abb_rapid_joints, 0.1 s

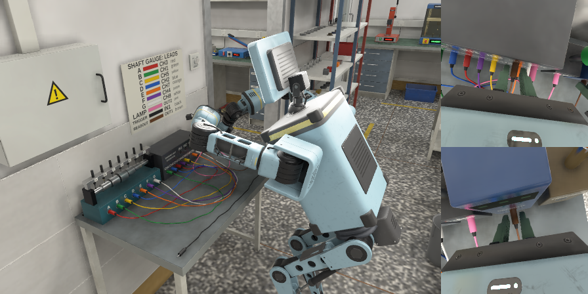R joints 139 37 -119 94 -106 55 -115, 659 -223 49, 50 0 -87, 0 -100 1, 22. L joints 133 9 -100 77 -107 74 -107, 659 7 105, 50 0 -86, 0 -100 0, 22. Torso joints 324. Base. Camera -272 1227 829, 48 -76 -44, -85 -52 -3
T_ROB_R: MoveAbsJ [139.1,37.5,-118.6,94.4,-106.3,55.3,-115.5], vmax, fine, tool0;
T_ROB_R: g_MoveTo 22.2;
T_ROB_L: MoveAbsJ [132.5,9.1,-99.8,77.3,-107.4,73.7,-107.5], vmax, fine, tool0;
T_ROB_L: g_MoveTo 22.2;
Set_torso [323.8];
Set_base [0.0,0.0,0.0];

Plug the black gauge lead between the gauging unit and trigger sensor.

T_ROB_R: MoveAbsJ [139.4,37.6,-118.5,94.7,-106.3,55.6,-115.1], vmax, fine, tool0;
T_ROB_R: g_MoveTo 27.2;
T_ROB_L: MoveAbsJ [132.8,9.1,-99.8,77.6,-107.3,74.1,-106.8], vmax, fine, tool0;
Set_base [0.2,-0.1,0.0];
